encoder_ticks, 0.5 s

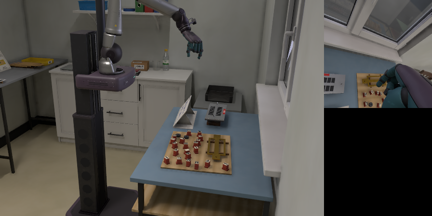R joints -16 9 12 107 -43 52 82, 492 123 408, -1 1 -100, 86 -52 -1, 40, tips 15 5 124, 15 77 125, 6 43 75, -10 40 66, -21 39 59. Torso joints 845. Base. Camera 750 -1660 750, -22 91 -34, 97 24 1
1865,2146,2185,3266,1561,2639,2984,40,15,5,124,15,77,125,6,43,75,-10,40,66,-21,39,59,845,0,0,2048

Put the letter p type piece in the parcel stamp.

1859,2349,2085,3165,1571,2811,3386,20,16,24,123,16,60,122,6,43,73,-10,40,65,-21,39,58,845,0,0,2048
